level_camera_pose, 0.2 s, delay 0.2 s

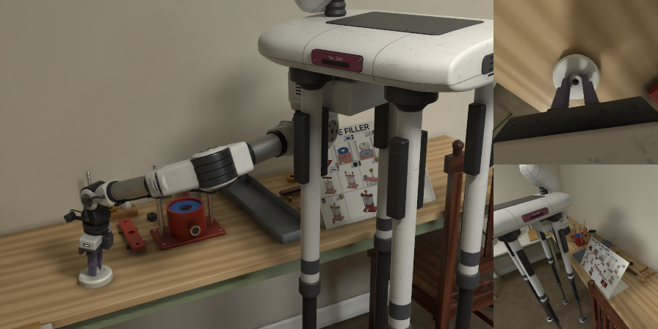R -460 858 1401, -17 99 3, 19 0 98, 23. Base. Camera 894, -2 38 93, 100 5 0
R385714600483599503519500598023 B500500500

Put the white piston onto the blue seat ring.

R385711600483599503519500598012
